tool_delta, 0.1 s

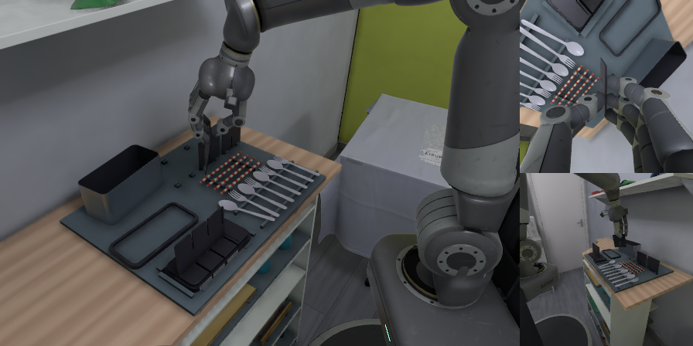R -99 466 775, -32 94 10, -95 -31 -10, 0, tips 0 -13 174, 30 6 177, 0 8 177, -30 8 177. Base. Camera 681, 1 60 80, 100 -2 0

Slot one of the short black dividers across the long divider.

R536502478506508476500t500519491i500490495m500490496r500491496
